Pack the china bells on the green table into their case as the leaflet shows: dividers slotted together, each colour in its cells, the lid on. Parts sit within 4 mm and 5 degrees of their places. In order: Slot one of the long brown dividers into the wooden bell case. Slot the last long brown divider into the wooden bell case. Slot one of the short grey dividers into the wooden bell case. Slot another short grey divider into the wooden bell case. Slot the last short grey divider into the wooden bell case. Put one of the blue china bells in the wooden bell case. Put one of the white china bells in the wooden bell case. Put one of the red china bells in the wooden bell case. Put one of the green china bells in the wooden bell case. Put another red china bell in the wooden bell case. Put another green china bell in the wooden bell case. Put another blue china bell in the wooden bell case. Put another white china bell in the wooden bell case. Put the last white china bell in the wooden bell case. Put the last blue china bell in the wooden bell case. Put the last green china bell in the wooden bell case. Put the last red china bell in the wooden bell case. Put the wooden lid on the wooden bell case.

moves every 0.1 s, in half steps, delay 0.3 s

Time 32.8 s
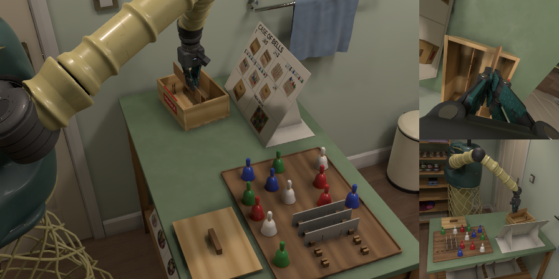C538 R472740634497600506412500453002e486606539

R502500498
hold
hold
hold
hold
hold
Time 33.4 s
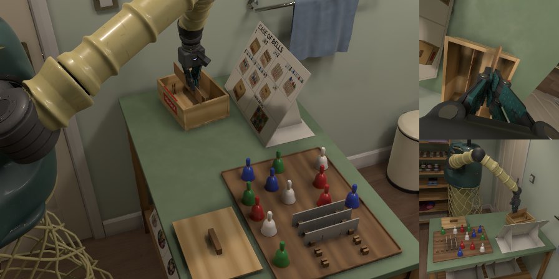C538 R473740634497600506412500453002e486606538

hold
R491504516
R482506530
R482506530
R490504520
R495510507
R500516500
R503514495
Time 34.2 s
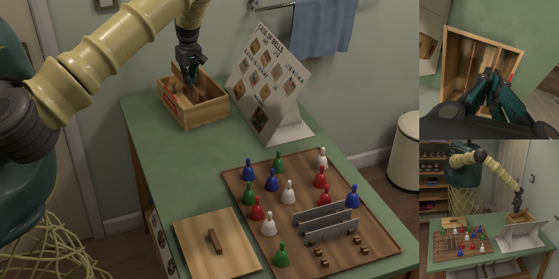C538 R470741639497600506412500453002e484608542

R505510493498502500500
R501508494496502499500
R498512500495500497500
R498522502493500495500
R498532502493500495500
